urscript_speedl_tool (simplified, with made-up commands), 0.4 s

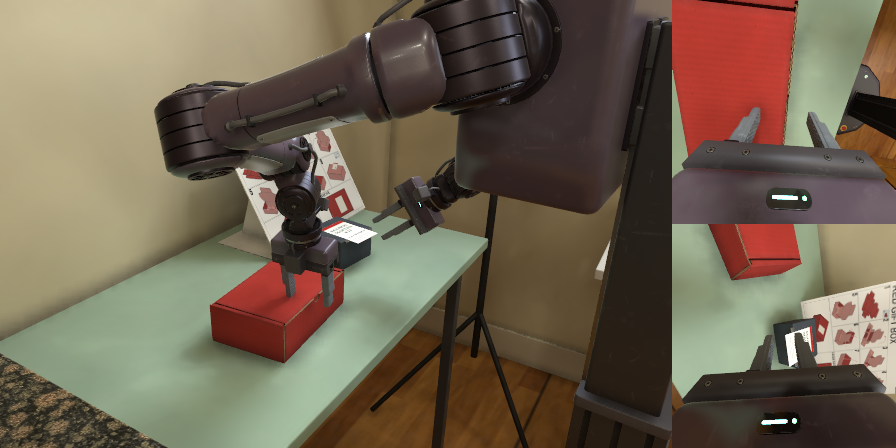R 109 494 1165, -73 63 26, -48 -75 46, 30. L -41 541 954, 8 98 16, 90 0 -44, 67. Base. Camera 632, 1 39 92, 100 -1 0

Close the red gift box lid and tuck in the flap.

right: speedl(in_tool([-0.071, 0.000, -0.018, -0.56, -0.42, -0.15]), a=5)
right: rq_move(186)
left: speedl(in_tool([0.001, 0.000, 0.003, 0.00, 0.00, 0.00]), a=5)
left: rq_move(99)
set_base([0.000, 0.000, 0.000])
